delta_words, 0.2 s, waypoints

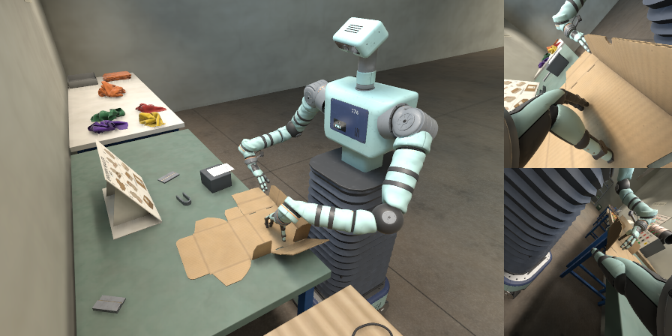R 2 815 1237, 3 100 -6, 35 -7 -93, 26, tips 47 87 63, 22 121 81, 5 129 86. L 64 782 860, -1 100 1, 54 1 -84, 80, tips 12 7 104, 18 -86 105, 3 -88 105. Base. Camera 1576, -2 50 87, 100 4 0

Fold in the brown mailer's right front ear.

R right 4 away 2 tipaway 0 open 1t500500501i500500499m497500500 L right 2 down 5 ccw 1 tipright 1 close 2t501500500i500500500m501506502 B500500500
